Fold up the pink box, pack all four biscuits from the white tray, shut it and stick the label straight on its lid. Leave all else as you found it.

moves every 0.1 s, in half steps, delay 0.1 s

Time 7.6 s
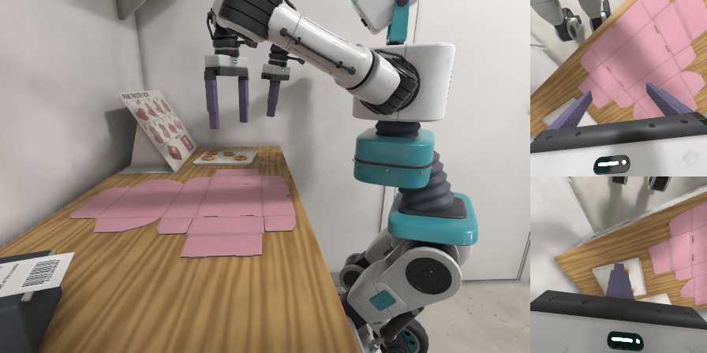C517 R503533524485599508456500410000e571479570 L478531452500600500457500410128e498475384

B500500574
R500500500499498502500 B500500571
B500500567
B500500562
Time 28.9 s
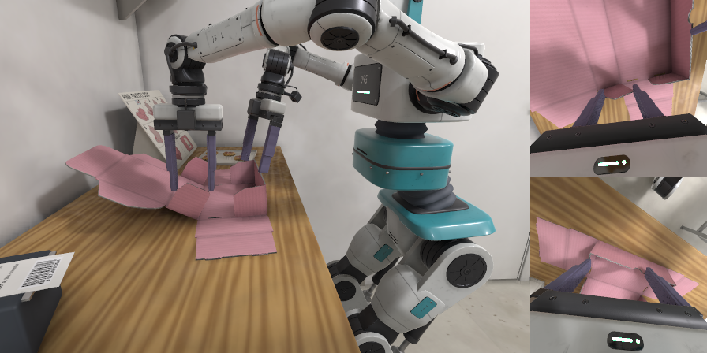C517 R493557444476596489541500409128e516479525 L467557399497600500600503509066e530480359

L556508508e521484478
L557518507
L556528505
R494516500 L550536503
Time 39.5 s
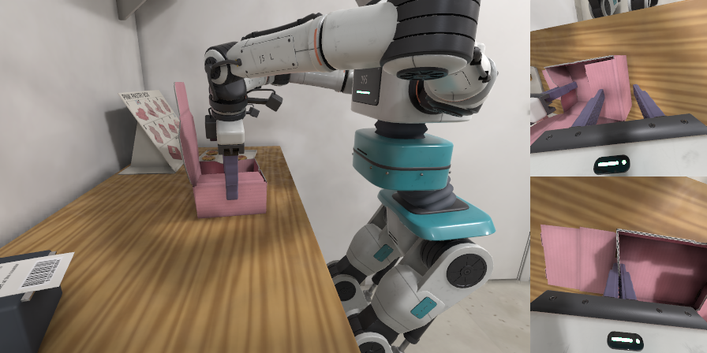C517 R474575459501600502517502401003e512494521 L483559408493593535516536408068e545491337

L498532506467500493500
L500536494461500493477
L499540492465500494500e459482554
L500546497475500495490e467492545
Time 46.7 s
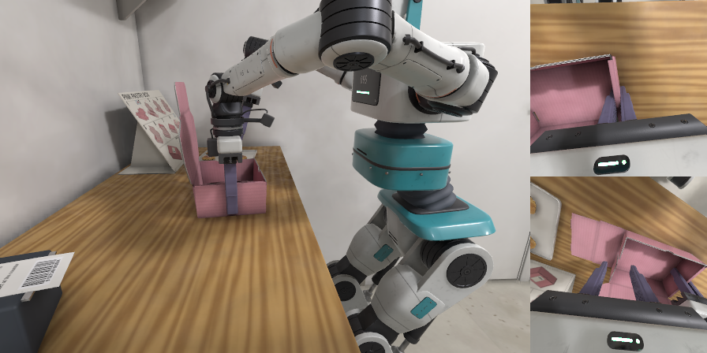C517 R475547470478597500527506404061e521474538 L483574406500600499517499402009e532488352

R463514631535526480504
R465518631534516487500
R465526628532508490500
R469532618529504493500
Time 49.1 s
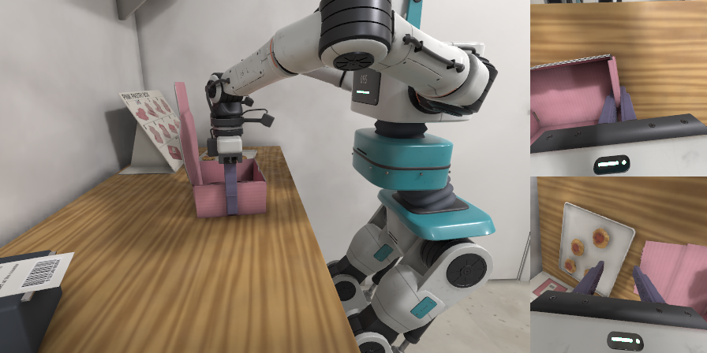C517 R464569512494593537516538409068e517485540 L483574406500600499517499402009e532488352

R500522494
R501504490
R502486488493500499500
R502468486487500497500
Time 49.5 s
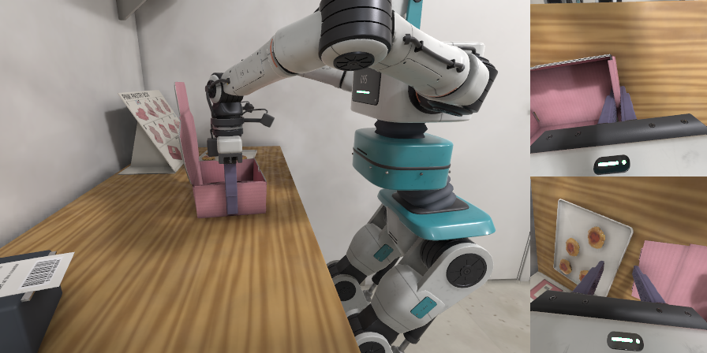C517 R464571512494593536516537408068e517485540 L483574405500600499517499402009e532488352

R503456481480500496500
R504456477475498495500
R506460468474498496500
R507464461477500496500
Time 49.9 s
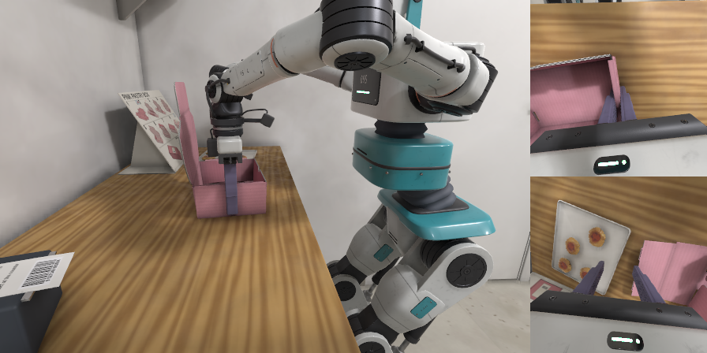C517 R465561508496597522516523404068e520483545 L483574405500600499517499402009e532488352

R509470455480500496500
R508478454480500496500
R509496452480500496500
R509514452481500497500
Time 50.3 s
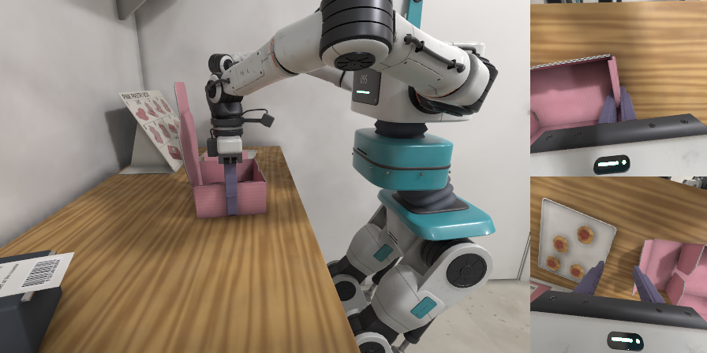C517 R467557499499600508517508402068e521483546 L483574405500600499517499402009e532488352

R507536461484500497500e496516502
R505552473488500498500
R502562488
R500564500
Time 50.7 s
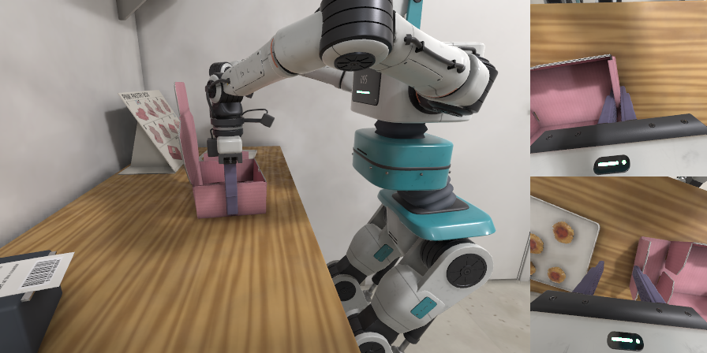C517 R468566493500600500517500401068e519487546 L483574405500600499517499402009e532488352

R500556503
R502544501
R500524494
R502508488498498499500
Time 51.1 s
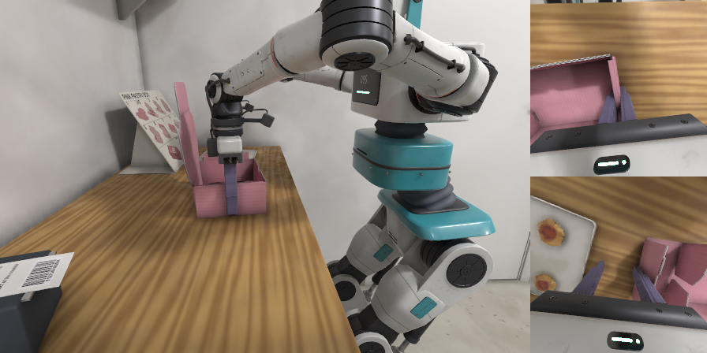C517 R468575494500600500517500401068e518492547 L483574405500600499517499402009e532488352

R502490486484498497500
R503476481465500494500
R505470473458500494500
R505470463461498493500
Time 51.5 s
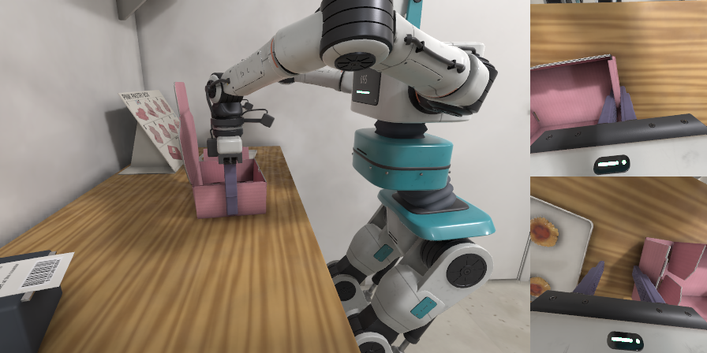C517 R468572492503598481517480403067e521495554 L483574405500600499517499402009e532488352

R507470451471498494500
R511470444483500496500e496492492
R513476438
R510476445
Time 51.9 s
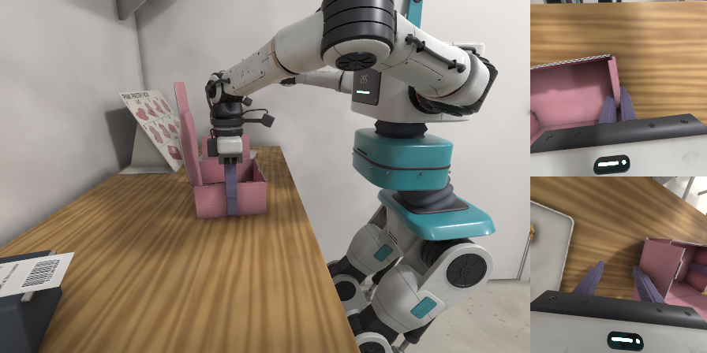C517 R470565481506594467516466407068e521494554 L483574405500600499518499402009e532488352

R506468458
R503460471
R504450474
R505450470497500500500
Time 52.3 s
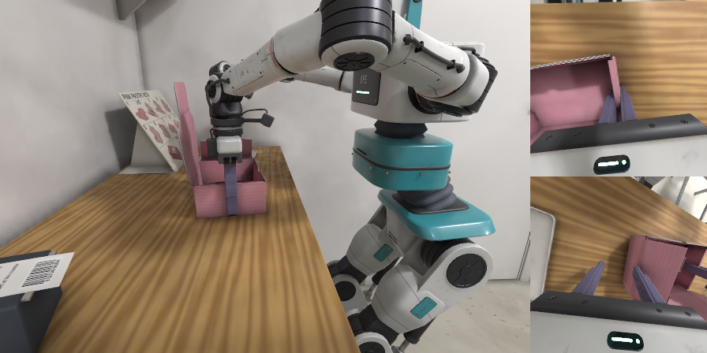C517 R471557474506594467516466407068e520490549 L483574405500600499517499402009e532488352

R506468458494500500500
R510494448493500499500
R509522452
R507538464
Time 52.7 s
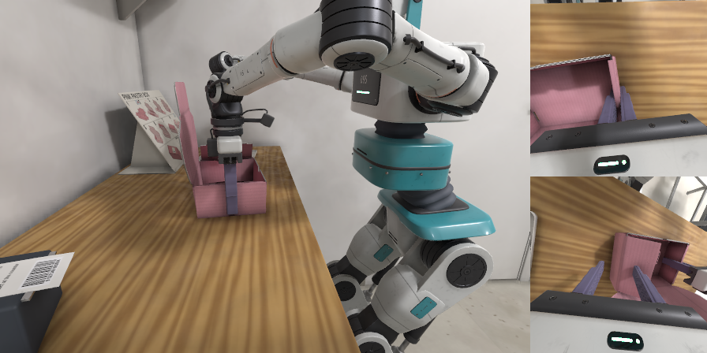C517 R473554464506593464516463408068e518490545 L483574405500600499517499402009e532488352

R504530483
hold
R500504500
hold
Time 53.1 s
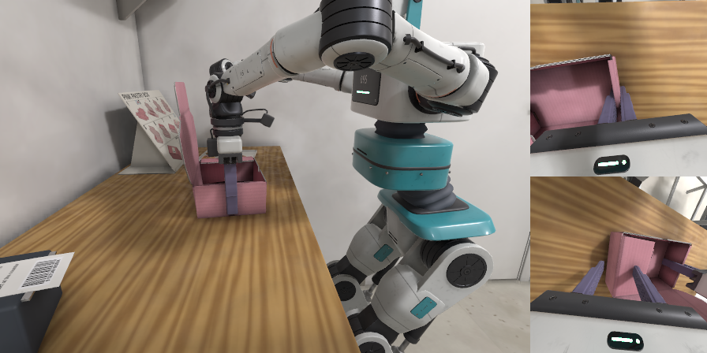C517 R473558461506593463516463409069e517492544 L483574405500600499517499402009e532488352

R500504497501500498497
R503512484503500500500e494494482
R506520471509500502487
R504524480520498504500
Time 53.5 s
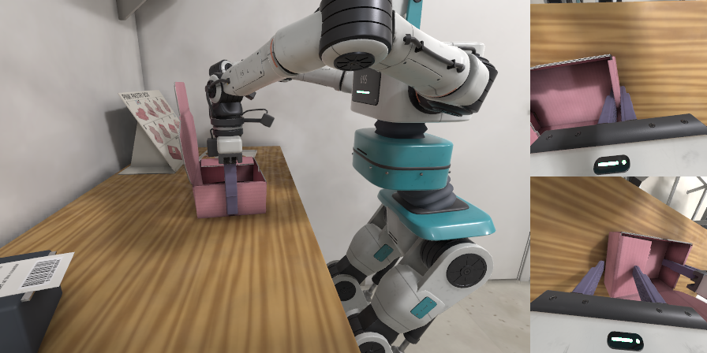C517 R474560458506594466516465408055e516491540 L483574405500600499517499402009e532488352

R500528497530498505490
R496530505535500506500
R498534506533500507490
R498536509529500506491
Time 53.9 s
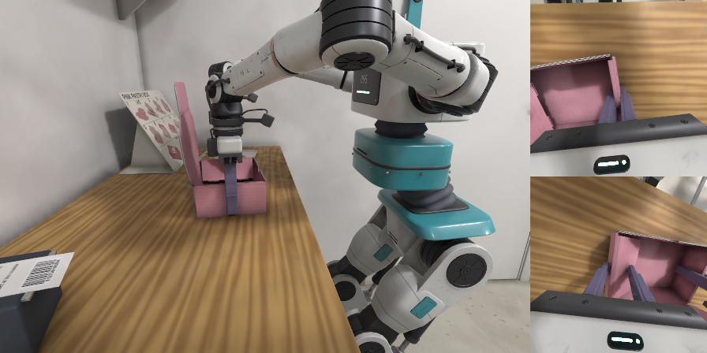C517 R474565459503599487517487402038e514488530 L483574405500600499518499402009e532488352

R499538504520500504490
R496534507512500502490
R497524510504500501476
R498512512500500500500
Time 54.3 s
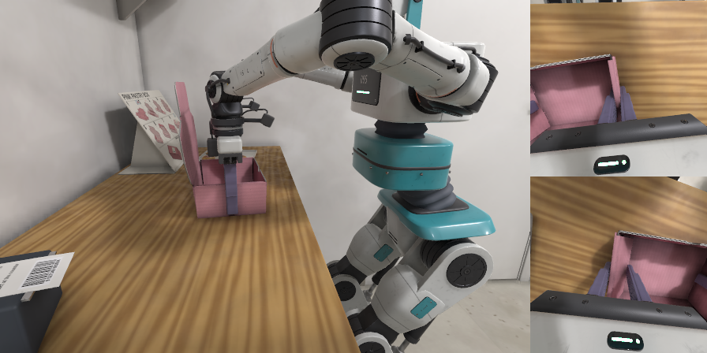C517 R474572460500600500517500402028e513488522 L483574405500600499518499402009e532488352

R498504512498500499479
R498506509
R500508503
hold
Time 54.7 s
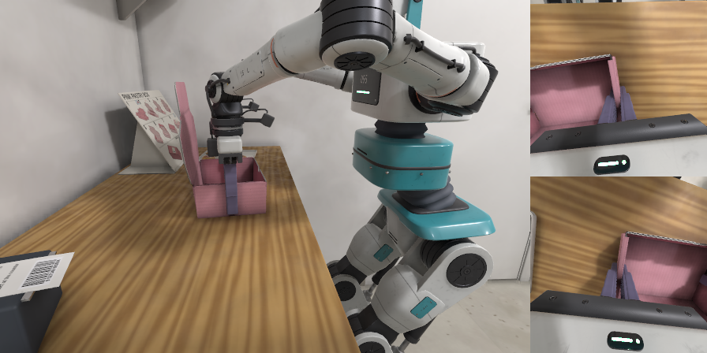C517 R473571462500600500517500401009e513488524 L483574405500600499518499402009e532488352

R500508503
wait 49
L500506497493500499521
hold
hold
hold
hold
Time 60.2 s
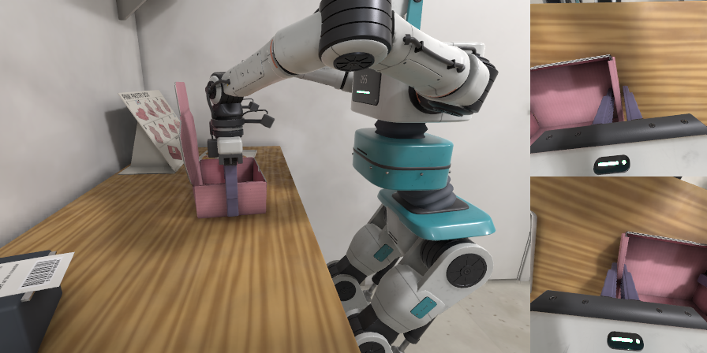C517 R473571462500600500517500401009e513488524 L483575405501600497517497402030e531488353

hold
L499480502
L499446502
L500416500e516458500
